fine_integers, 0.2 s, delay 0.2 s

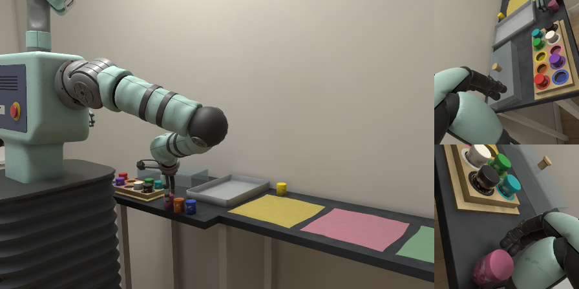R 313 -178 37, 0 1 -100, 76 65 1, 46, tips 13 10 105, 18 68 105, 3 69 105. L 301 312 233, 0 0 -100, -58 82 0, 81, tips 13 10 103, 18 -89 104, 3 -90 105. Base. Camera -512 -1113 429, 74 65 -18, 66 -75 -2
31267,-17823,3742,13125,28538,134,4552,1250,1036,10453,1822,6844,10488,328,6853,10547,30109,31156,23345,-9524,29898,-10,8060,1273,1033,10331,1782,-8905,10426,342,-8954,10524,0,0,0

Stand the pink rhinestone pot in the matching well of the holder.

31221,-17872,3216,13162,28509,129,4569,1235,1043,10454,1819,6848,10486,331,6858,10543,30057,31153,23354,-9523,29894,-4,8060,1272,1032,10332,1784,-8905,10426,342,-8954,10524,1,0,0
